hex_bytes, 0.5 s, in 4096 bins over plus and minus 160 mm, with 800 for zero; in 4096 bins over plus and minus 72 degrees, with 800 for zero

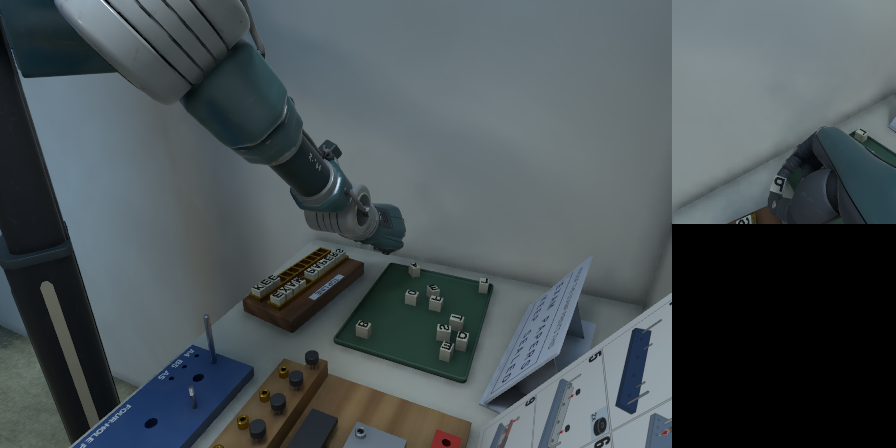R 49 342 701, -23 71 67, 95 0 32, 6, tips 15 32 124, 16 61 125, 7 44 64, -10 41 57, -22 41 51. Base. Camera 439, -1 41 91, 100 2 0

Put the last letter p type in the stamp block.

89464A8327338528BCFFF8008008008008008008008008008068107ED800800800800800800
